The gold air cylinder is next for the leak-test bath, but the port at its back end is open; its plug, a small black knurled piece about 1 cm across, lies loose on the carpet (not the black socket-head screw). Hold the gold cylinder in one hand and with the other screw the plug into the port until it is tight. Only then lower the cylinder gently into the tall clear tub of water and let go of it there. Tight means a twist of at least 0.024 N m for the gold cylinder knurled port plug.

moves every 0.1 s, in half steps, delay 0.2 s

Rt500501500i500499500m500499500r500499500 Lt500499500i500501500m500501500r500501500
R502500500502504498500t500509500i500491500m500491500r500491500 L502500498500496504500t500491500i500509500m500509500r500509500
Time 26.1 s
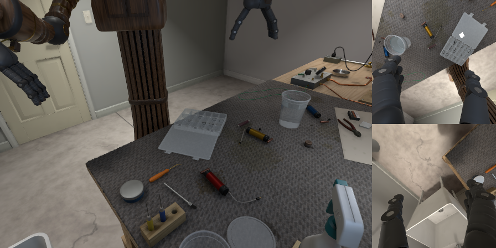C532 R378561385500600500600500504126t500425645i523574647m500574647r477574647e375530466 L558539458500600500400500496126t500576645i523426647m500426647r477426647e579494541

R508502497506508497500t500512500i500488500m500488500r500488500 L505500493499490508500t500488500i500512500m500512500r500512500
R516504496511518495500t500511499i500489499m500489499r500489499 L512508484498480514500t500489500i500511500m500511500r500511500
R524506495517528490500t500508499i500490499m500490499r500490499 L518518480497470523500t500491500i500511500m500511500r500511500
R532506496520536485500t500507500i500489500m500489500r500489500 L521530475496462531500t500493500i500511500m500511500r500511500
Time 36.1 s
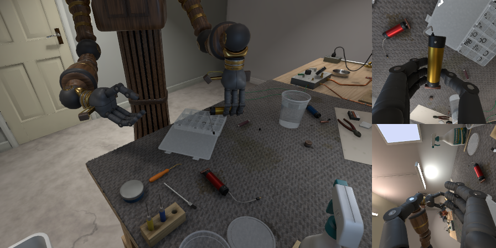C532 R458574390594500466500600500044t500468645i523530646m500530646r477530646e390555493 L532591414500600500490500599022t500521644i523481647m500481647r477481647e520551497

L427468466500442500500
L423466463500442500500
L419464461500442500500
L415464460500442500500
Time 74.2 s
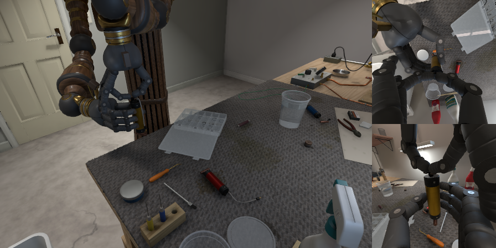C532 R459577384594500465465500406022t500479645i523518645m500518645r477518645e389549483 L458564384502600501591498542002t500512629i523421645m500492631r477422645e470521468

Lt500496498m500505498
Lt500500501m500501500
Lt500502500m500498500
Lt500503500m500497500
Lt500505500m500495500
Lt500505500i500493496m500494500r500493497
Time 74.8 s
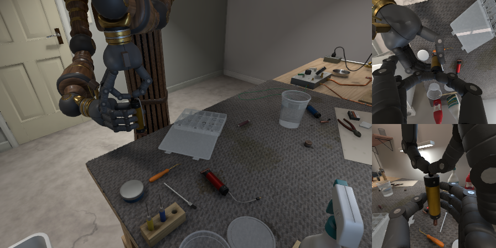C532 R459577384594500465465500406022t500479645i523518645m500518645r477518646e389549483 L459564384502600500591498542003t500512630i523421645m500492631r477422645e470521468

Lt500502500i500486492r500484492
Li500483489r500484491
Rt500532484i500484494m500485495r500484494 Li500487491r500487491
Li500489492r500491492
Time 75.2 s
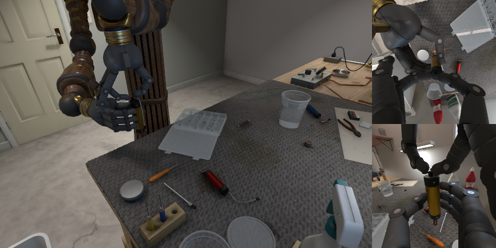C532 R459577384594500465465500406022t500479645i523518645m500518645r477518646e389549484 L459565384502600501591498542013t500517629i523412640m500486631r477411640e470521468

L500498500500478500500i500492494r500490492
L500500500498438502500r500490492
L500500500498410502500i500498498r500493494
L502500500498400500500r500497497
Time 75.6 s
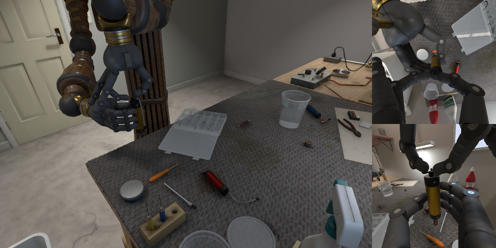C532 R459577384594500465465500406022t500479644i523519646m500519646r477518646e389549484 L459564384502600501585498553013t500516629i523399630m500485631r477402634e470521467

L502500500498398500500
L502502502500398500500i500498498
L500502502500398500500i500497497
L500500500498398498500
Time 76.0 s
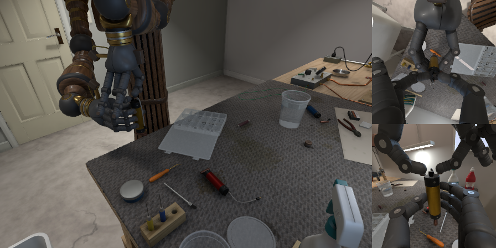C532 R459577384594500465465500406022t500479644i523519646m500519646r477518646e389549484 L459565384501600500525499597013t500516630i523400631m500485631r477398630e471521468

L502500500498404498500
L500498500500440500500
L500498502
hold
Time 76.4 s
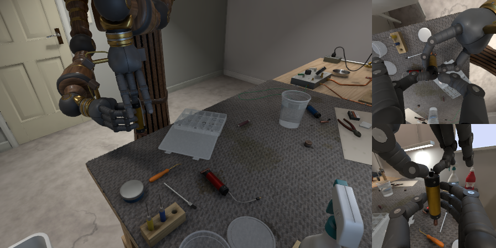C532 R459577384594500465465500406022t500479644i523519646m500519646r477518646e389549484 L459565384501600501456500590013t500516630i523400631m500485631r477398629e471521467

L500500502498500500500
hold
L500500500500500500500
hold
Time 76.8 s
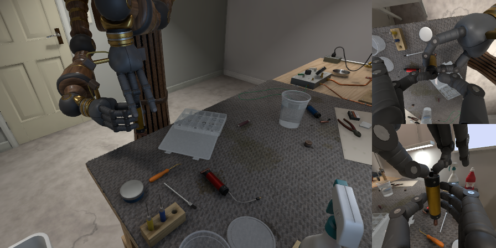C532 R459577384594500465465500406022t500479644i523519646m500519646r477518646e389549484 L459565384501600500452500588013t500516630i523400631m500485631r477398629e471521468

hold
Lt500495500i500498498m500504500
Lm500505500
Lt500495500m500505500
Lt500500499i500497497m500505500
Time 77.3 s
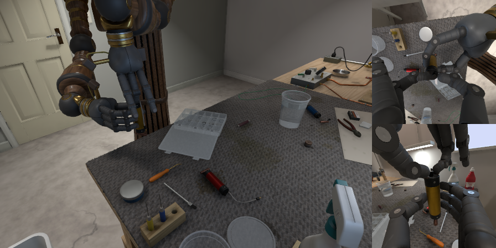C532 R459577384594500465465500406022t500479644i523519646m500519646r477518646e389549484 L459565384501600501452500588012t500516630i523400632m500486631r477398629e471521467

Lm500503500
Lt500498498i500497498m500504498r500501501
Lt500495497i500501500m500507495r500505504
Lt500493496i500504503m500509494r500506505
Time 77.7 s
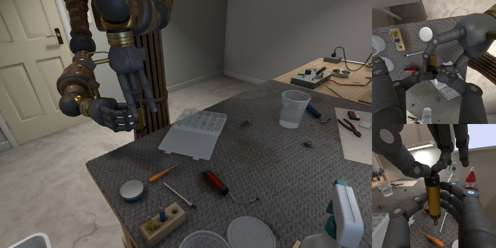C532 R459577384594500465465500406022t500479644i523519646m500519646r477519646e389549484 L459565384501600500452500588005t500514629i523401632m500491631r477398629e471521467

L498498502500506500500i500506505r500506505
L498498502500542500500t500494497i500506505m500509495r500506505
L498498500500582500500i500507505r500507505
L498498500500600500500i500506504r500507505
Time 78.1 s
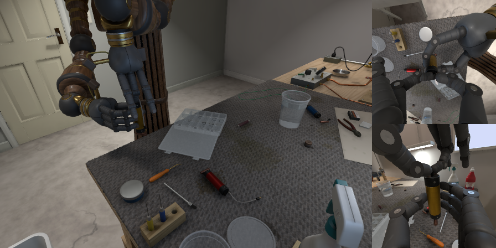C532 R459577384594500465465500406022t500479644i523519646m500519646r477519646e389549484 L459565384501600501454500589002t500512628i523403634m500492630r477403634e471521467

L498498500500602500500t500494497i500506504r500507504
L498498500502602500500i500506504r500507504
L498498500502602500500m500510494r500507504
L498498500500604500500r500507504
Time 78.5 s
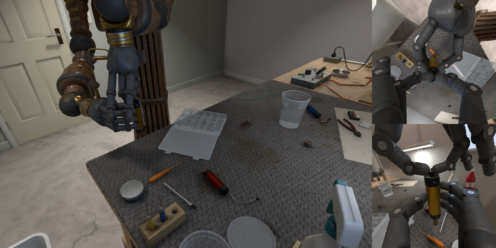C532 R459577384594500465465500406022t500479644i523519646m500519646r477519646e389549484 L459565384501600500521500598002t500512628i523411639m500492630r477411639e471521468

L498498502500604500500i500501500r500507503
L498498502502576500500
L498498502502534500500
L500498500i500503501r500501501
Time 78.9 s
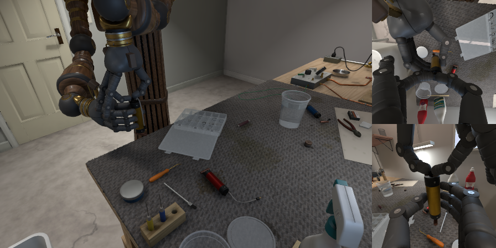C532 R459577384594500465465500406022t500479644i523519646m500519646r477519646e389549483 L459565384501600500584499555002t500512629i523415643m500492630r477419644e471521468

Li500504502
Li500505502
Li500505502
hold
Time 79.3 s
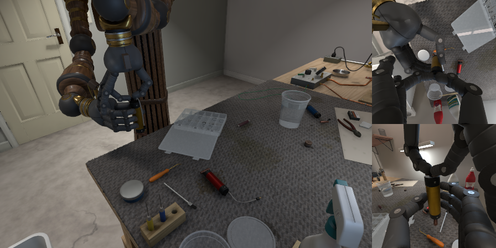C532 R459577384594500465465500406022t500479644i523519646m500519646r477519646e389549484 L459565384501600500591499542002t500512629i523418643m500492630r477422645e471521467

Li500501500m500509495r500499499
Lt500498498i500491495m500504497r500491495
Lt500502500i500483491m500497500r500484491
Lt500504500i500480488m500494500r500482489
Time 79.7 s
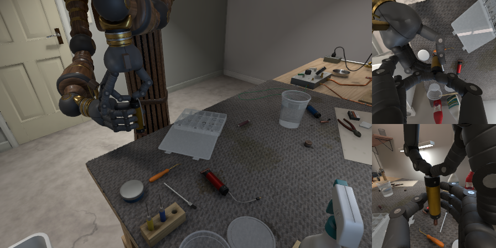C532 R459577384594500465465500406022t500479644i523519646m500519646r477519646e389549483 L459565384501600500591499542002t500512629i523422645m500492630r477422645e471521467

Lt500504500i500484489m500494500r500485490
Lt500504500i500490492r500489491
hold
hold
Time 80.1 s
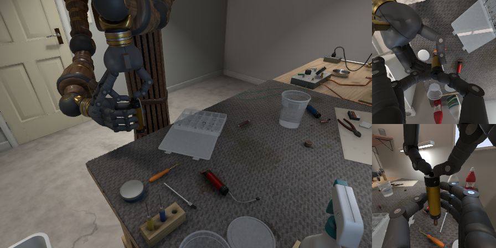C532 R460577384594500465465500406022t500479644i523519646m500519646r477519646e389549484 L459565384501600500591499542011t500515629i523401632m500487630r477402633e471521467

L500500502500484500500
L500500502498446498500r500497498
L500498500498414498500t500499500
L500498500498400498500r500496497
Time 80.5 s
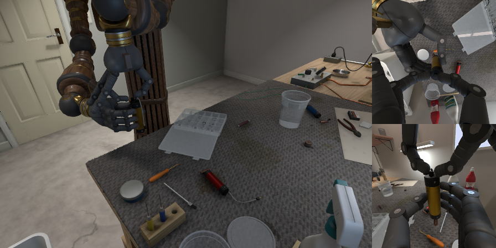C532 R460577384594500465465500406022t500479644i523519646m500519646r477519646e389549484 L459565384502600500586499551014t500517629i523398629m500485630r477401632e471521467

L502498500498398500500r500498498
L500500500498398500500
L502500500498396500500
L500498502498396500500r500498498
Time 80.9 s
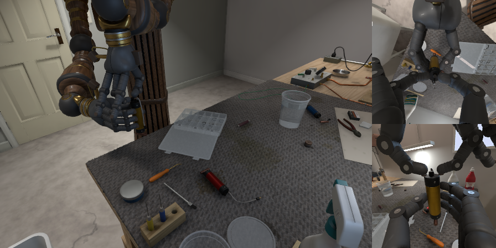C532 R459577384594500465465500406022t500479644i523519646m500519646r477519646e389549484 L459565384502600500528499596013t500516629i523398629m500485630r477398630e471521467

L500498502498400500500r500497497
L500500502498432500500
hold
L500498500500496498500
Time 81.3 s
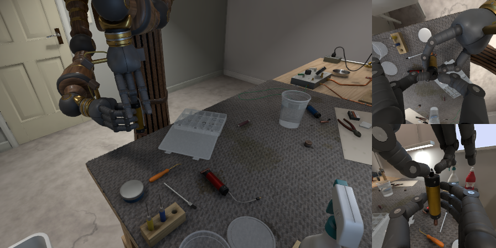C532 R459577384594500465465500406022t500479644i523519646m500519646r477519646e389549484 L459565384502600500456500590013t500516629i523398629m500485630r477400631e471520467

hold
L498498502500500500500
L500500502
Lt500498500m500502500r500498498
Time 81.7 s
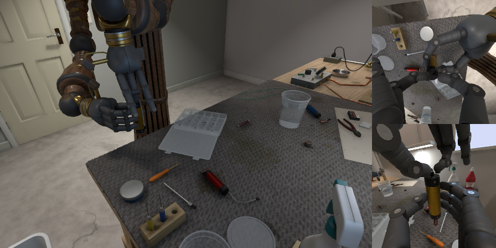C532 R459577384594500465465500406022t500479644i523519646m500519646r477519646e389549484 L459565384503600500451501587013t500516629i523398629m500485630r477400631e471520467

Lt500495500m500505500
hold
Lt500496500m500505500
Rm500483494 Lt500501500m500505500
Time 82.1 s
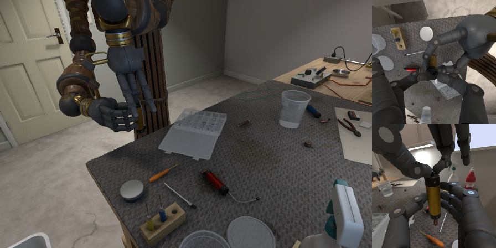C532 R459577384594500465465500406022t500479644i523519646m500519646r477519646e389549484 L459565384502600500451501587008t500514629i523398629m500488630r477400632e471520467

Lm500502500
Lt500499499i500501500m500503498r500498498
Lt500495497i500503503m500505496r500501500
L500498502500502500500t500493496i500506505m500508494r500504503
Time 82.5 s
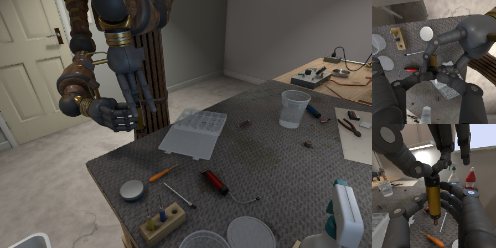C532 R459577384594500465465500406022t500479644i523519646m500519646r477519646e389549484 L459565384502600500451501587005t500514629i523398629m500491631r477400632e471520467

L500498502500534502500i500506505m500508495r500506504
L498498500500576502500t500494497i500508506m500509495r500504503
L498498500502598502500i500506505r500502502
L498498500502602500500i500503502
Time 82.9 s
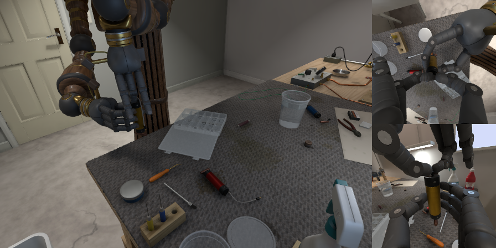C532 R459577384594500465465500406022t500479644i523519646m500519646r477519646e389549484 L459565384502600500468500595002t500512628i523405636m500492630r477409639e471521467

L500498500500604500500i500501501r500500499
L500500502500604500500
L500500502502604500500i500502501r500503502
L498498502502604500500i500501501r500507504
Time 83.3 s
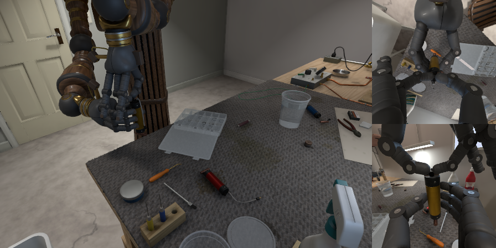C532 R459577384594500465465500406022t500479644i523519646m500519646r477519646e389549483 L459565384501600500544500590002t500512628i523411640m500492630r477411640e471521467

L500498500502584500500
L500498500502542500500i500502501r500504502
Li500501500r500503501
hold
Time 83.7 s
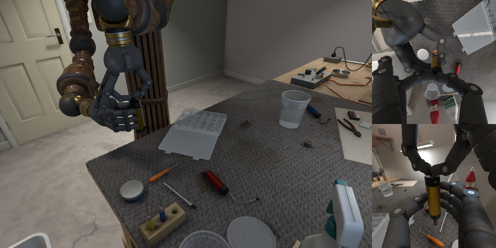C532 R459577384594500465465500406022t500479644i523519646m500519646r477519646e389549483 L459565384502600500590498544002t500512628i523411640m500492630r477417643e471521467

Li500502501r500503501
Lt500497498i500502501m500505497r500501500
Lt500499500i500500501m500501500r500499500
Lt500501500m500499500r500498499
Lt500503500m500497500
Lt500504500m500496500
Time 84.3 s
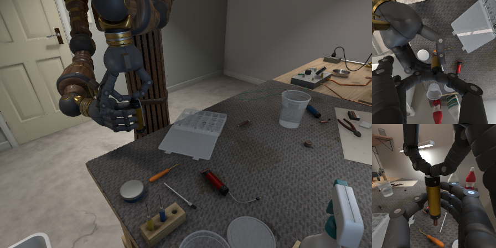C532 R459577384594500465465500406022t500479644i523519646m500519646r477519646e389549483 L459565384502600501590498543002t500512628i523414642m500492630r477420644e471520467

hold
Lt500503500
L500500502i500496497m500498500r500494497
L500500502500482500500i500494496m500498500r500487492
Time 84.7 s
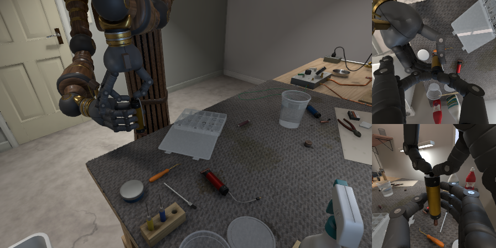C532 R460577384594500465465500406022t500479644i523519646m500519646r477519646e389549484 L459565384502600500590498543009t500515629i523413642m500488630r477419643e471520467

L500500500500442502500i500493495r500484490
L500498500500412502500t500499500i500492494r500486490
L502498500500400500500r500491493
L502498500500396498500i500494495r500495496
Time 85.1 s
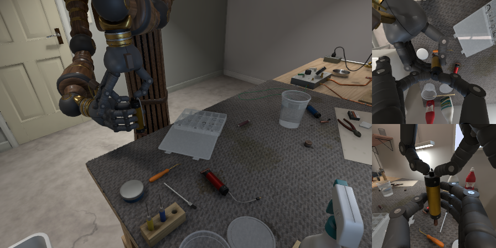C532 R459577384594500465465500406022t500479644i523519646m500519646r477519646e389549484 L459565384501600501580499560013t500517628i523408638m500486630r477408637e471520467

L500498500500396498500r500497497
L500500500500396498500
L500500502500396498500i500497497r500499499
L502498502498402498500i500496496
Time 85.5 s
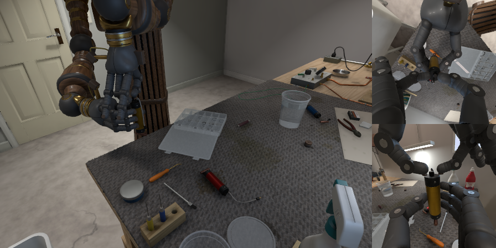C532 R459577384594500465465500406022t500479644i523519646m500519646r477519646e389549484 L459565383501600502516498599012t500516628i523405636m500486631r477399630e471519466

L502498500498436500500
L500500500500476500500i500495496
hold
hold
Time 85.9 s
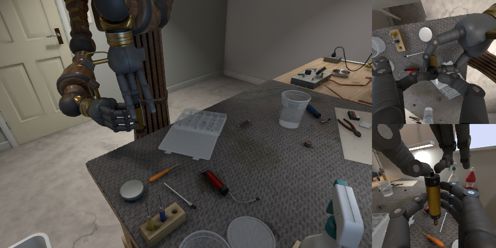C532 R459577384594500465465500406022t500479644i523519646m500519646r477519646e389549484 L459565383501600501452499587012t500516628i523406636m500486631r477397629e472519466

Lt500497500i500493494m500503500
Lt500495500m500505500
hold
Lt500501500m500505500
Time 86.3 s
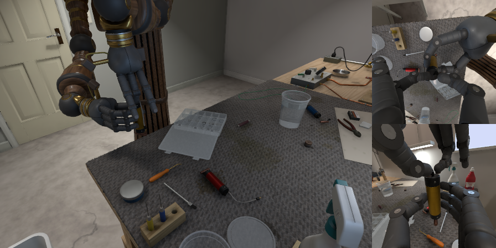C532 R459577384594500465465500406022t500479644i523519646m500519646r477519646e389549484 L459565383501600502450499587011t500515628i523402633m500486631r477397629e472519466

Lt500502500m500505500
Lm500505500
Lt500498500m500501499
Lt500496498i500503502m500503497r500504504
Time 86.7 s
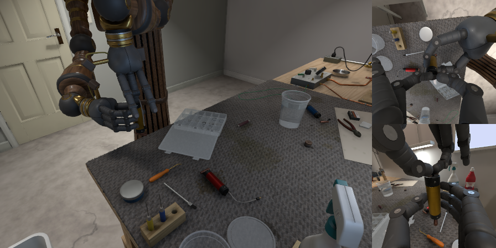C532 R460577384594500465465500406022t500479644i523519646m500519646r477519646e389549483 L459565383501600502450499587005t500514629i523397629m500492631r477397629e472519466

L500500502500504500500t500494497i500507506m500505496r500506505
L500500502500538500500r500506505
L498498502498580500500t500496498i500506505r500506505
L498498502498600500500i500506505r500506505
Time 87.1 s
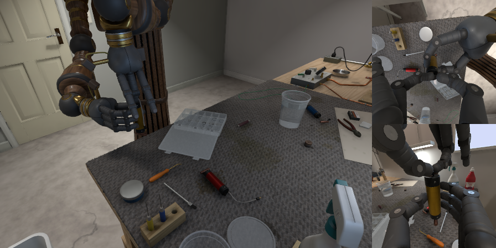C532 R459577384594500465465500406022t500479644i523519646m500519646r477519646e389549484 L459565383501600502451499587003t500513628i523400632m500493630r477400632e472519466

L498500502500602500500i500505504r500507505
L498500502502604500500i500503502r500503502
L500498502502604500500i500501500
L500498500502602502500r500501501
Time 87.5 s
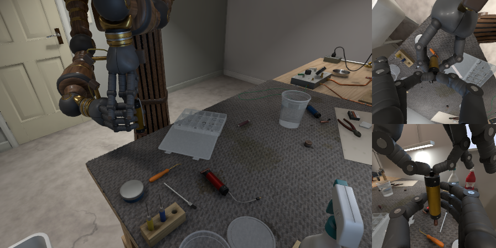C532 R460577384594500465465500406022t500479644i523519646m500519646r477519646e389549484 L459565383501600500517500599002t500513628i523407637m500493630r477407637e471520467

L500500502502600502500r500502501
L500498502500580500500
L500498502500542500500r500499499
hold
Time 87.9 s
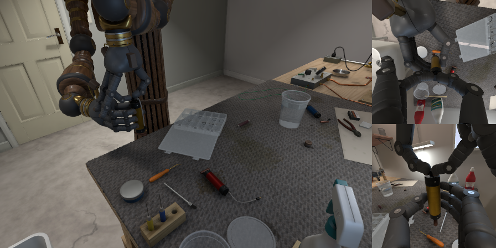C532 R460577384594500465465500406022t500479644i523519646m500519646r477519646e389549483 L459565384501600501581499559002t500513628i523412641m500493630r477408638e471520467

L500500500
hold
hold
Li500495497m500505498
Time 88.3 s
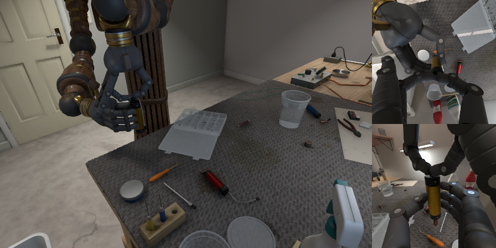C532 R460577384594500465465500406022t500480644i523519646m500519646r477519646e389549483 L459565384501600501590499543002t500513628i523413641m500493630r477412640e471520467

Lt500499499i500498499m500502499r500499499
Lt500501500i500500501m500499500r500499500
Lt500502500m500498500
Lt500504500m500496500r500498499
Lt500504500m500496500
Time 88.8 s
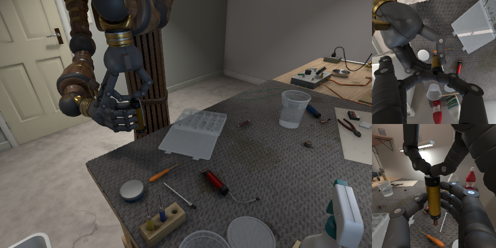C532 R460577384594500465465500406022t500480644i523519646m500519646r477519646e389549483 L459565384501600501590499543003t500513628i523411640m500492630r477413641e471520467

Li500499499m500496500
Lt500501500i500493495m500496500r500494496
L500498500500496500500t500499500i500494496r500492494
L500498500500462500500i500487491r500490492
